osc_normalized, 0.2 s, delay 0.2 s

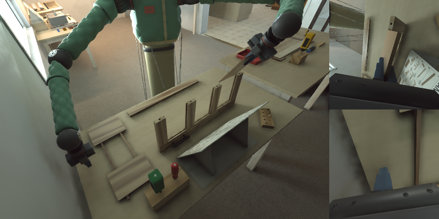R 927 -429 43, 0 0 -100, -53 85 0, 0. L 678 388 379, -42 -28 -86, 76 41 -50, 5. Base. Camera 1365 -35 782, -72 2 -69, 9 99 -7

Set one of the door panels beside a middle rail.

[0.000, 0.000, 0.000, 0.000, 0.000, 0.000, 1.00, 0.009, 0.012, -0.004, 0.000, 0.000, 0.000, 1.00, 0.000, 0.000, 0.000]
